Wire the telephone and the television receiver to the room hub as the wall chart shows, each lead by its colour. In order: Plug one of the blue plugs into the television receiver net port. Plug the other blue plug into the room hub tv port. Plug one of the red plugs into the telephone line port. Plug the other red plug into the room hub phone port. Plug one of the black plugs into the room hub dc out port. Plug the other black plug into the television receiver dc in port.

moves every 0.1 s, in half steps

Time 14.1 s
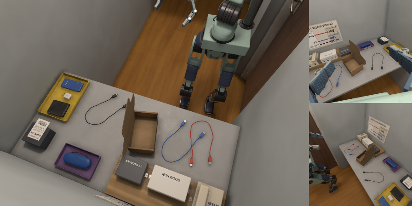C563 R511665440441535427420488559138e622639546

hold
B501499500
B503495500
B507489500
B511483500
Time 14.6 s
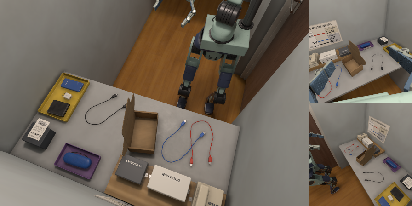C563 R509665440441535427420488559138e620639545

B514479500
B516474500
B518470500
B520468499
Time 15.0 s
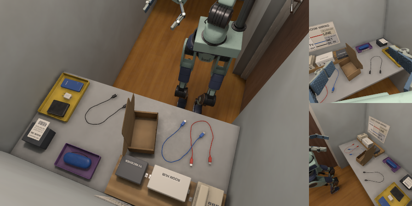C563 R498665436441535427420488559138e607639541

B522467499
B523464500
B523464500
B522465500
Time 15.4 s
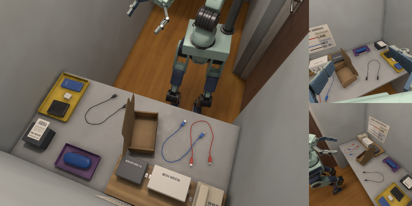C563 R478665430441535427420488559138e590639535

B521466500
B520468500
B519471499
B517474499
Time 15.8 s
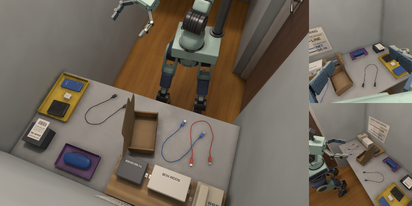C563 R462665425441535427420488559138e574639530

B514478500
B511483500
B507488500
B504493500
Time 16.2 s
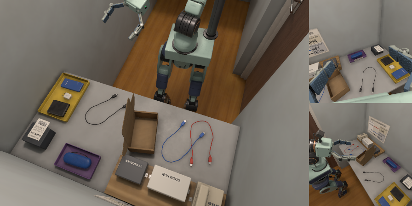C563 R453665422441535427420488559138e565639527

hold
hold
hold
hold
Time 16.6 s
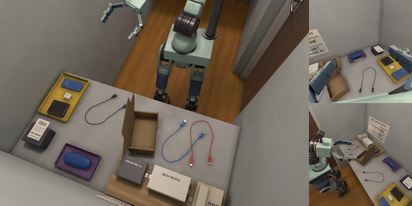C563 R453665422441535427420488559138e564639527

hold
R503504494511494506460
R506510487523486510460
R508518477538476516460
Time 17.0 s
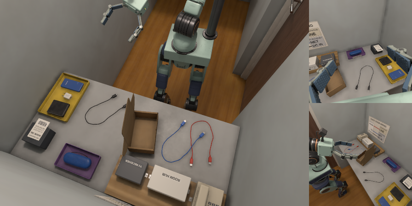C563 R454666420444541428417477551126e563637526

R511524469549466524460
R514526466553460527460
R514526466551456524460
R511526467549454524460e431474487
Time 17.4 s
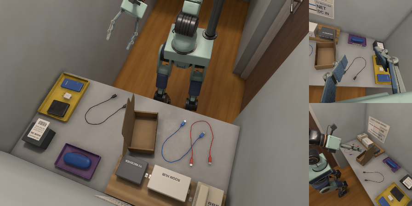C563 R456672413457559432415448508070e552631522

R513526468551450526460
R514526466549448526473
R514526466547448526500
R513526468544448527500
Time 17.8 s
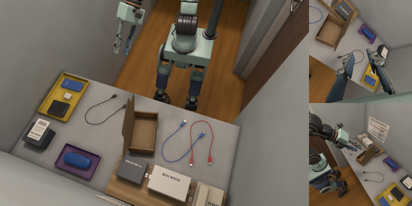C563 R459678405469575442434439456036e537624516

R513524468544446527500e444476459
R513524468543444525500
R511526467541442523500
R513526468541440523500
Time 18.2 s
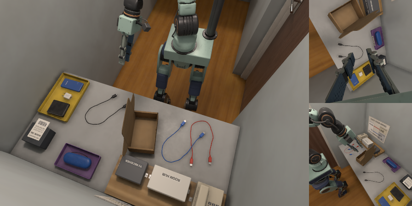C563 R462683398476587456474451417036e526619506

R513524468539440522500
R513522468539438522500e472480437
R511524469539438522500e478482434
R511524467539436522500e489482427
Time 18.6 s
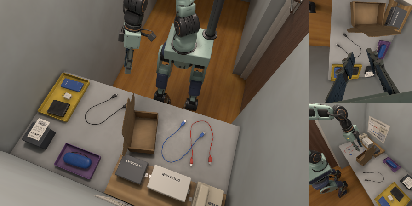C563 R465688391477594473523478405036e519614491

R513524470537438520500e502482423
R513524468538436518500e513482417
R511524469538436516500
R511524467538434516500
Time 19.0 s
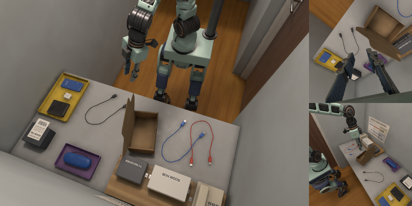C563 R467694385474596489567510426036e522611473

R513522468538434516500
R513522470538434516500
R511522467540436514500
R511524469541436512500
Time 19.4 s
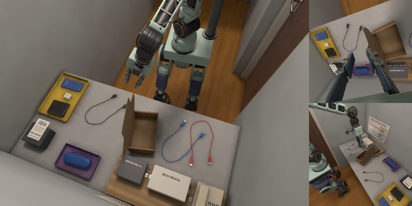C563 R470698378465594503590535473036e538611450

R511524469541436512500
R509522471543436513500
R511522467545436511500
R511522467543438511500
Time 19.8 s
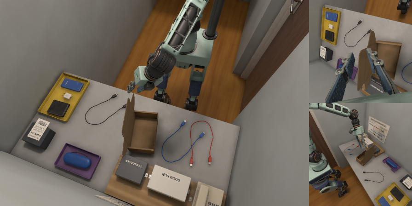C563 R472703371453587514586542530036e546615436

R509520469543438511500
R511520471545440513500
R511522467546440513500
R511524467547444511500
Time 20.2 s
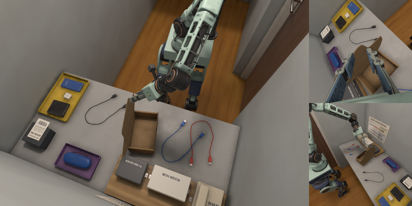C563 R475708364438576518557529577036e551620427

R509528471545450511500
R508540475541456511500
R507552479535464508500
R505568483525472506500e527538456
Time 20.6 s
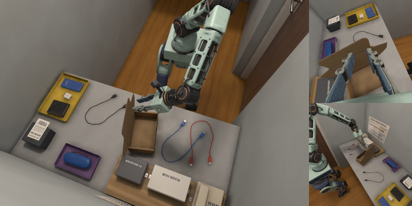C563 R476716359428567518531508595036e556627417

R504580488518482503500e528542454
R503596494510490502500
R500608498
R500610500
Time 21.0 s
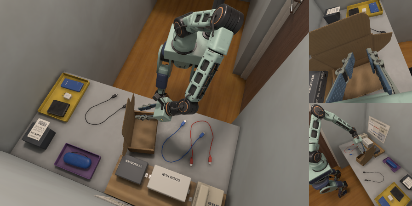C563 R476740358425564518523500597036e561638406

R502604500
R502576500
R500550500
R500522500
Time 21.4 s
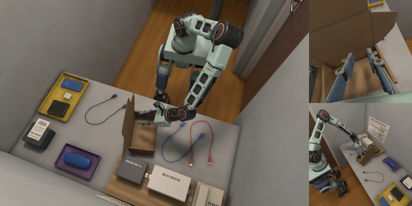C563 R476755358425564518523500597036e563648398

hold
hold
hold
hold
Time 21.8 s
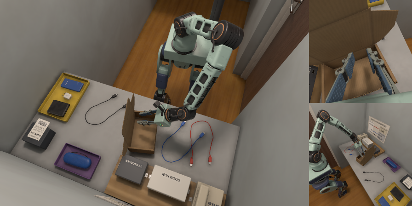C563 R477755358425564517523500597036e563648397

R495512503
R489526508
R482544511
R478558513e500542474
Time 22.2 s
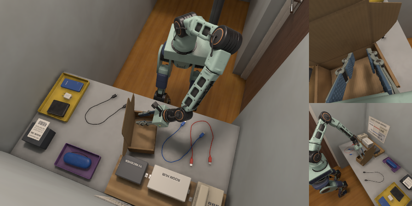C563 R474762360425564518523500597036e563651395

R480562513e502548472
R486560510e500544474
R494550509500500498500e501536480
R502538511e506528489
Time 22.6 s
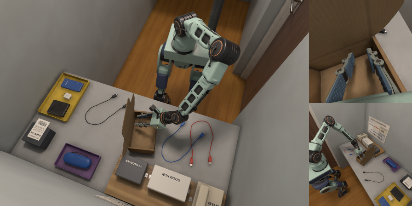C563 R471774362426564518523500597036e563661389

R507520517e512512500
R512506526e515498506
R511500532e515492510
R511500530
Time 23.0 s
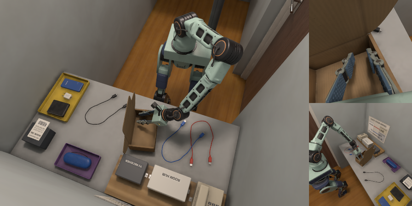C563 R473776368426565518523500597036e566662390

R511500530
R512500528
R508500526
R505500517
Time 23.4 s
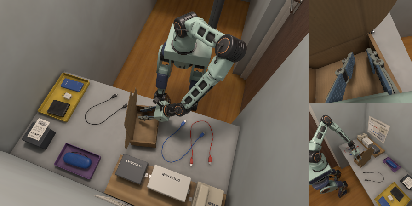C563 R475776373426565517523500597036e569661392

R503500509
R502500502
hold
hold
R498500488
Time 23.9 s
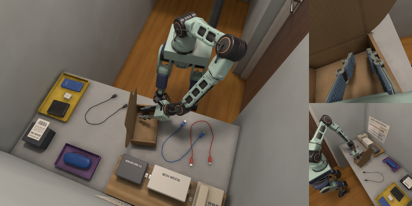C563 R476776374426565518523500597036e570660393

R496500471500502500500
R492500448500504500500
R491500432500506500500
R490500423500506500500
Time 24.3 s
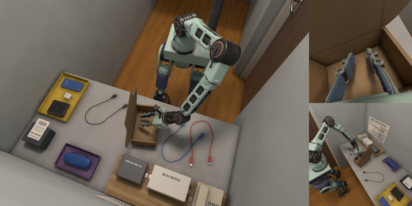C563 R474776364426565520526500597036e564662389

R488500421500504502500
R487500427500504502500
R485500439500504500500
R479500466
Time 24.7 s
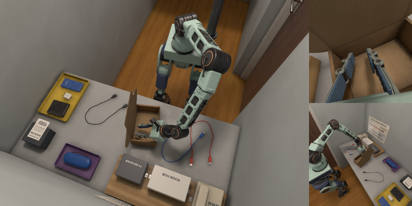C563 R471776347427564524530499595036e556669384

R473500494
R470500507
R470500511
R470500511
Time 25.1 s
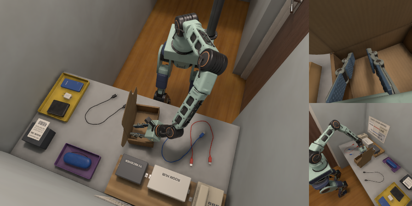C563 R465776348427564523530499596036e552669383

R470500511
R476500510
R483500507
hold
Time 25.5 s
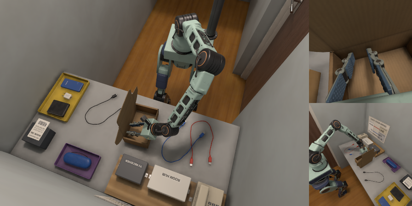C563 R460776350427564523529499596036e550669383

hold
hold
R509486497
R517470497
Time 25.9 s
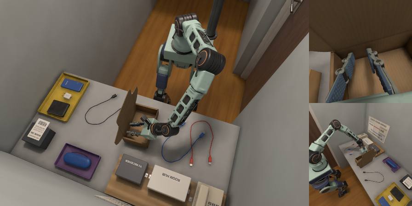C563 R461774350427564523529499596036e550668383

R529450494498502500500
R539440494498506498500e519458521
R550446494493518493500
R560460493487532490500
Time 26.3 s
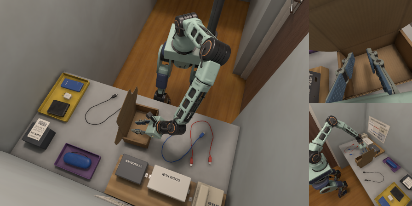C563 R469763349430566525535502594036e553659387

R567478496484546485500
R571488497482556483500
R571494497482562483500
R573496497486564484500
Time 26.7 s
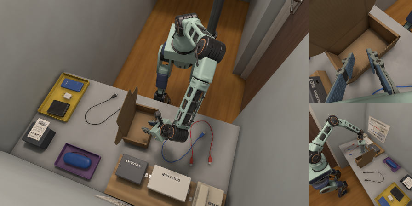C563 R486759348454579541573507568036e548657388

R573500497490564486500
R569504499492566489500
R567510500496566489500
R563514500500566488500
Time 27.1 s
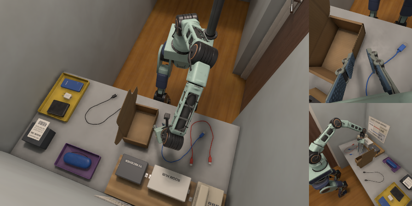C563 R500760348480584551595504531036e541661385

R561522501506566491500
R558528503509568491500
R558530503511566492500e466546483
R556530503515566492500e468546487
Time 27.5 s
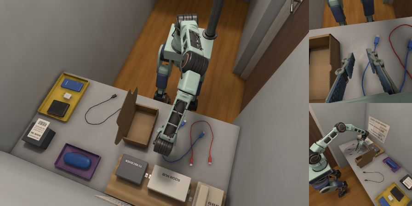C563 R514766348516580558597498475036e534670381

R554528502519562493500e467546489
R548526502519554493500
R536520502515540494500
R524512502511526498500
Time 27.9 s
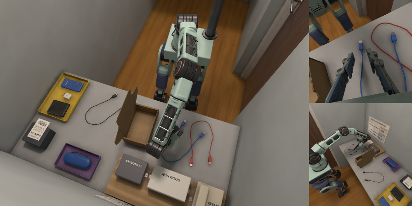C563 R523771348539572557583499445036e528679379

R512506500504512499500
hold
hold
R500500500500500500500
R500500502
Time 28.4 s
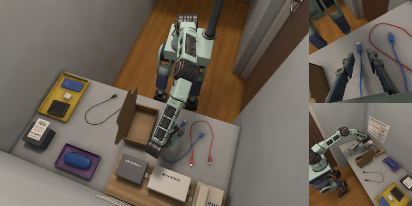C563 R525771348542571557580500440036e527680379

R503506509500502500500
R508516515
R514528527498504500500
R517538535498506500500
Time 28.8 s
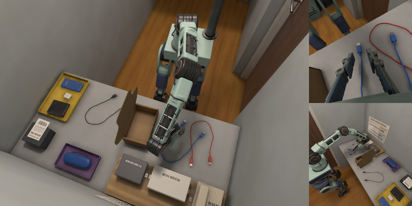C563 R526774351543571556579500439036e529677379

R518540537498506500500
R515536531498506500500
R513530520
R508524511
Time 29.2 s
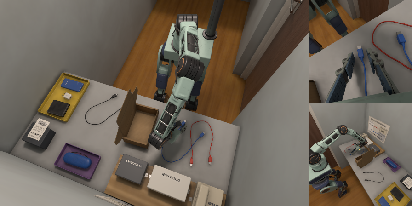C563 R530783359546571553576499435036e530676379

R505518507
R503512505
hold
R502504500500500500464
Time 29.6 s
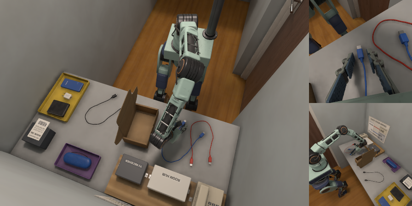C563 R530785360546572553576499435036e531676379

hold
hold
hold
hold
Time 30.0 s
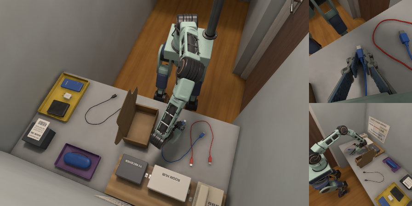C563 R530785360546571553576499435015e531677379

hold
hold
hold
R502486500
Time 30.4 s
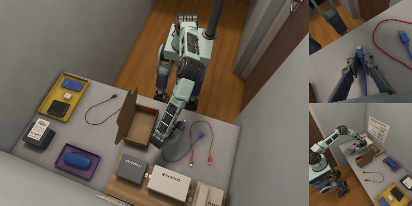C563 R530785360546571553576499435014e531677379

R500468500498502502500
R494444499497508506500e512448516
R488430500496518510500e512432524
R478426499494532515500e507418533
